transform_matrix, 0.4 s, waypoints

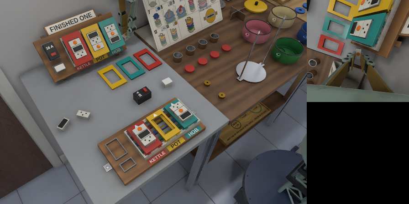R 362 -899 72, 8 0 -100, 22 -98 2, 21. Base. Camera 829 -112 747, -38 -48 -79, -80 61 1
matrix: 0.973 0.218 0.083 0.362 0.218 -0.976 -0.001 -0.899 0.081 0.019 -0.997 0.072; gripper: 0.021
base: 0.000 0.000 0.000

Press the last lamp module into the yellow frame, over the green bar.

matrix: 0.973 0.219 0.078 0.370 0.218 -0.976 0.017 -0.856 0.080 0.000 -0.997 0.172; gripper: 0.000
